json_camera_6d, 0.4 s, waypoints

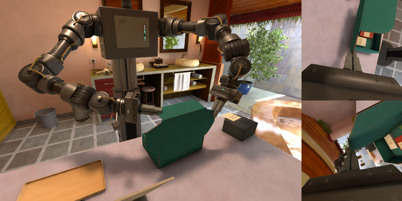R 28 40 490, 99 13 -5, -8 83 55, 2. L 269 57 574, -43 89 13, -46 -34 82, 2. Base. Camera 455, -1 -92 -39
{"right": {"position": [0.028, 0.040, 0.490], "rotation": [-0.112, 0.545, -0.831, -0.082, 0.828, 0.554], "gripper": 0.002}, "left": {"position": [0.269, 0.057, 0.574], "rotation": [-0.781, -0.294, -0.551, -0.455, -0.336, 0.825], "gripper": 0.002}, "base": [0.000, 0.000, 0.000]}

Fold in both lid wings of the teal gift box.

{"right": {"position": [0.029, 0.054, 0.498], "rotation": [-0.107, 0.291, -0.951, 0.073, 0.956, 0.284], "gripper": 0.000}, "left": {"position": [0.270, 0.058, 0.575], "rotation": [-0.774, -0.295, -0.560, -0.461, -0.345, 0.818], "gripper": 0.000}, "base": [0.000, 0.000, -0.001]}
